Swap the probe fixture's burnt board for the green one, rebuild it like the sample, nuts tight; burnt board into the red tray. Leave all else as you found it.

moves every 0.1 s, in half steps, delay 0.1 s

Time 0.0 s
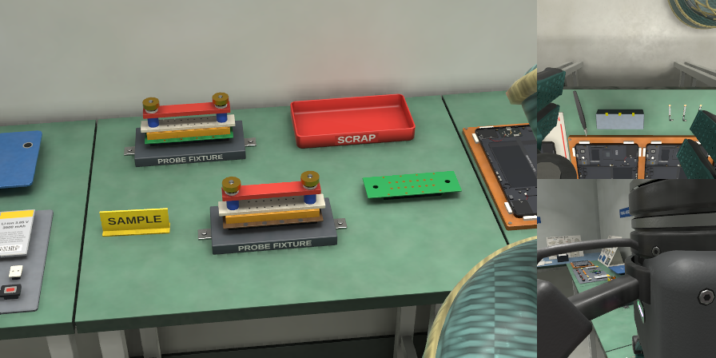C538 R695689491500600501402500520112e612568433

hold
Re510494492
Re527486477
Re539482467
Re536484471
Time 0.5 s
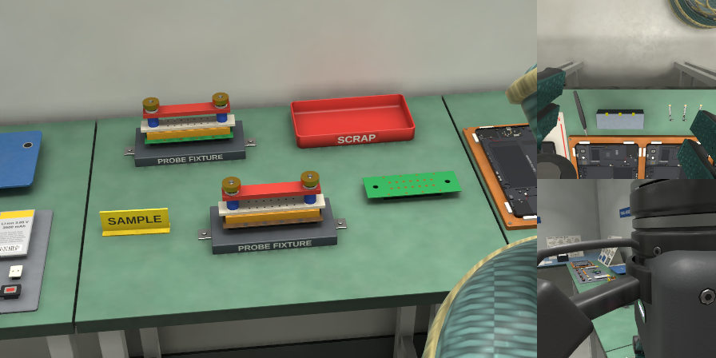C538 R696689491500600501402500520112e617566429

hold
hold
hold
B500500504
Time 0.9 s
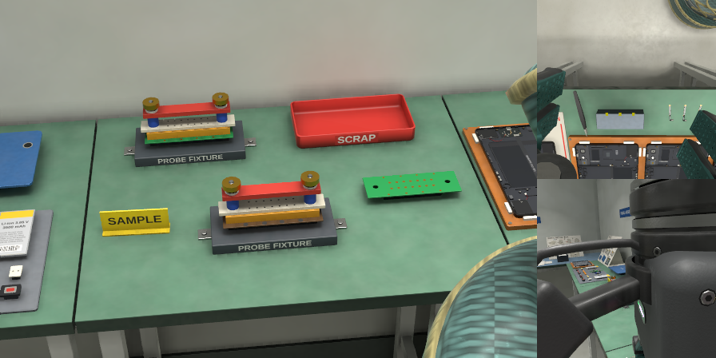C538 R695689491500600501402500520112e619565427

B500500512
B500500523
R496498501 B500500535
B500500545
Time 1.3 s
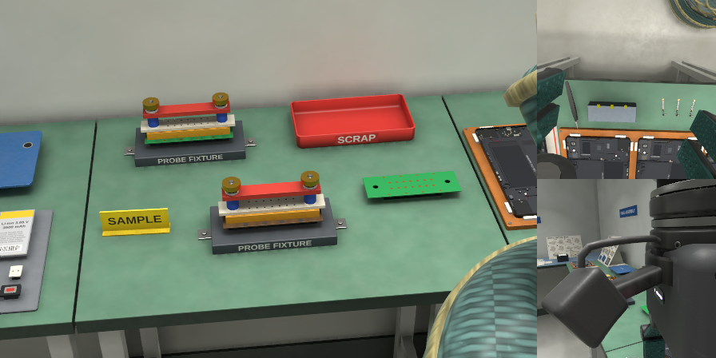C538 R688689499500600501401499514112e616565430

R498500502 B500500554
R498500502 B500500562
R498500502 B500500568
B500500573
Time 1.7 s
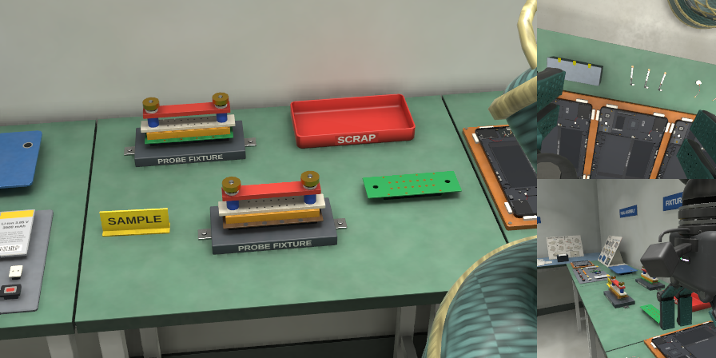C538 R663689518499600501400499496112e605565437

B500500577
R498500500 B500500579
B500500579
B500500577
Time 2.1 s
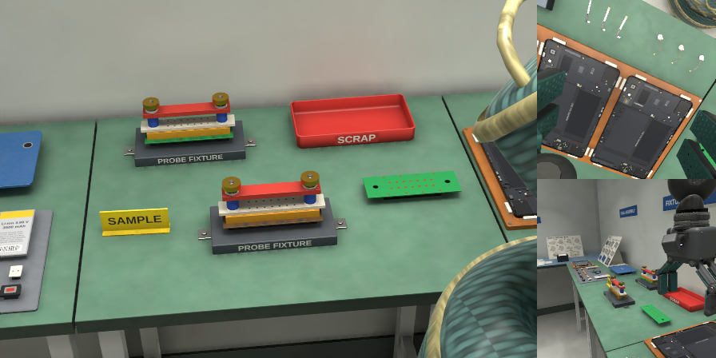C538 R627689535499600500404500473112e589565443

R500498500 B500500574
B500500569
B500500563
B500500555
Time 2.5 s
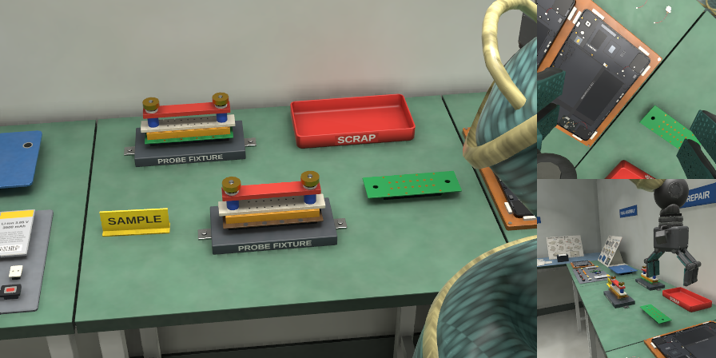C538 R592689543499600500412500453112e575565445

B500500546
R502500498 B500500536
B500500525
B500500514
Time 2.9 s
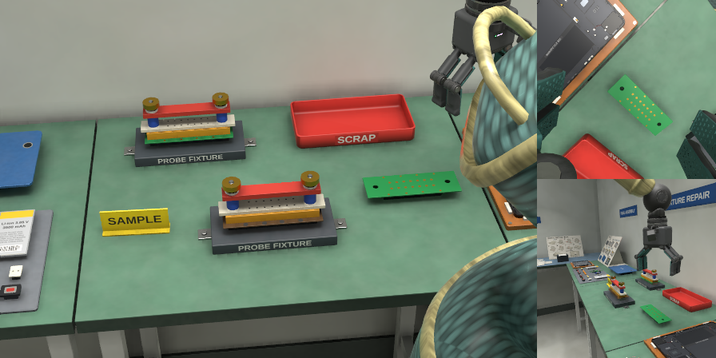C538 R573689544500600500418500443112e567565445

R504500501
hold
hold
hold
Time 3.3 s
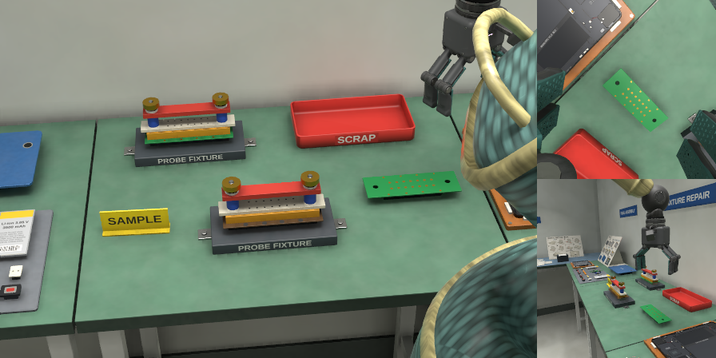C538 R572689544499600500418500443112e567565445

hold
R488500498500508500500
R478502496500516500500
R480502496500512500500e500500498
Re540488506
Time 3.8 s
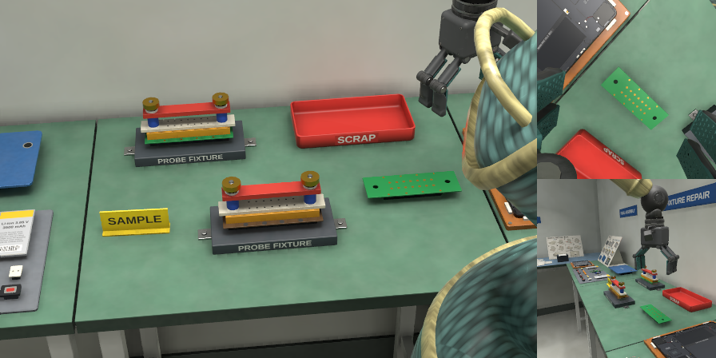C538 R569690544499600500414500449112e564566444

Re559482510
Re561484512
Re561486512
R490500498500506500492e543490509
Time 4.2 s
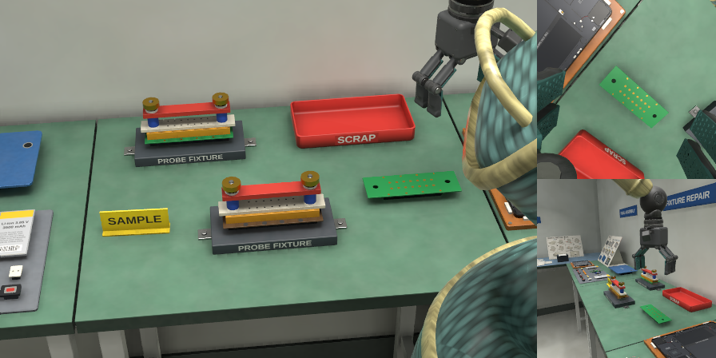C538 R569690544499600500414499449112e577562446

R461502490500528500500e481504494
R425506485500552500484
R400508480500566498500
R406508479500564500500e408528469
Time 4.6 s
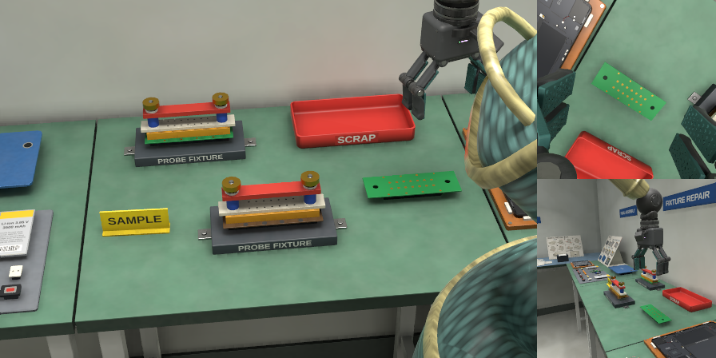C538 R558691541499600500403499474096e563566442

R447506489500540502500e483504493
R486502497e545484517
Re572478527
R500498500e572482527
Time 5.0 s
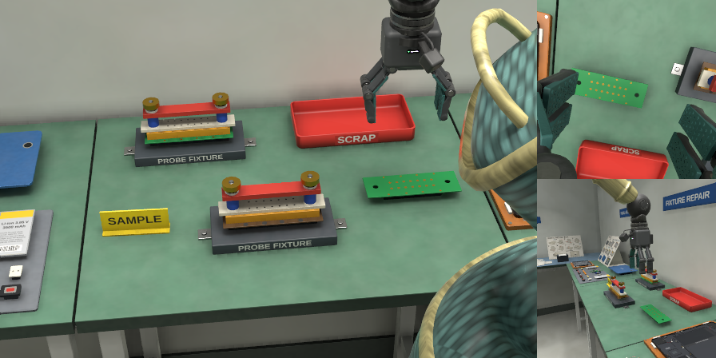C538 R548692539499600500400499499096e567565444

Re568486526
Re566488527
Re565490529
Re565492529
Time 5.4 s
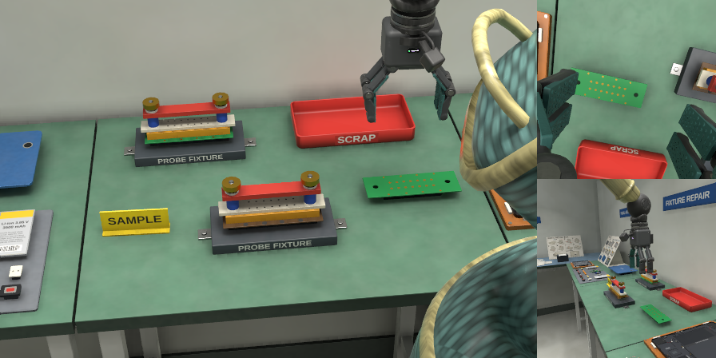C538 R548691539499600500400499498096e581562449

R500500500e565496529
Re563498531
Re561500531
Re561502533
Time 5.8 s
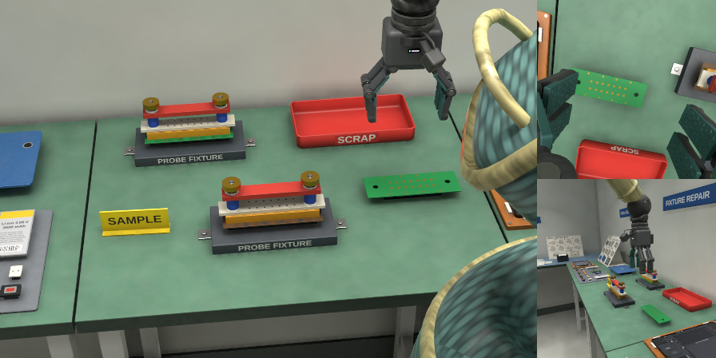C538 R548691539499600500400499498096e594561456

Re561506533
Re562508535
R498500500e562510535
Re560512535
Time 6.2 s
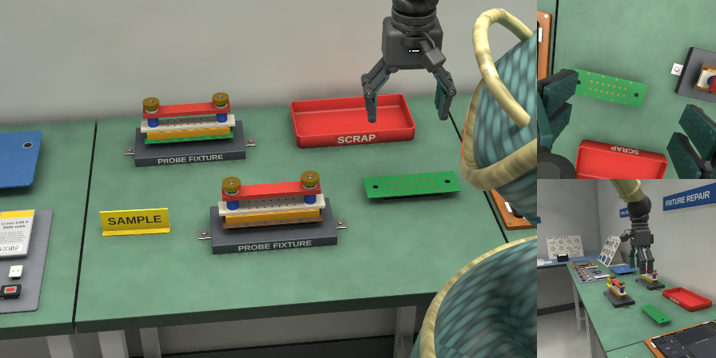C538 R548691539499600500400499498096e607563463

Re560514537
Re560516537
Re560520538
Re560524538
